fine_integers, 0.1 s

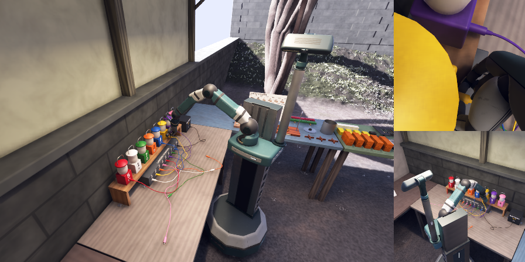R 234 -614 905, 65 -19 -74, -76 -14 -63, 3, tips 14 34 105, 18 61 109, 7 45 62. Base. Camera 1078 433 1752, -65 -56 -51, -66 75 2
23435,-61449,90539,-19511,18130,-9206,337,1367,3430,10494,1808,6055,10864,673,4480,6247,0,0,0

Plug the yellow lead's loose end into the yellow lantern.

22691,-60244,90436,-20536,17214,-9487,1213,1667,2830,10594,1792,6605,10734,673,4380,6847,6,0,3
